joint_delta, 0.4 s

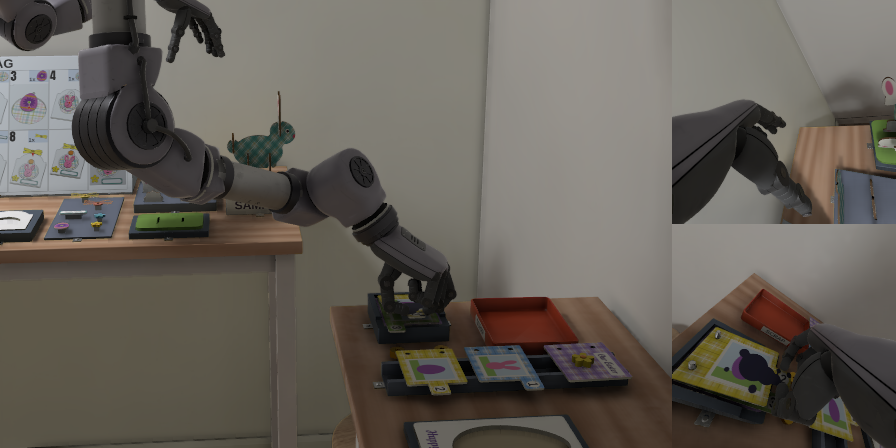R joints -17 13 85 -22 -48 65, 342 -427 41, -1 1 -100, 68 -73 -1, 9, tips 15 28 108, 22 60 110, 5 44 66, -12 41 59, -27 39 53. L joints 23 23 88 24 -74 -1, 593 425 282, 0 0 -100, -100 0 0, 96, tips 15 12 123, 26 -105 124, 5 -106 125, -16 -106 122, -40 -102 103. Torso joints 731. Base. Camera -656 -1325 609, 65 69 -31, 73 -68 0

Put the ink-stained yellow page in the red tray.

R488507547516466486491t501504498i500496498m500500500r500500500l500500500 B500500500
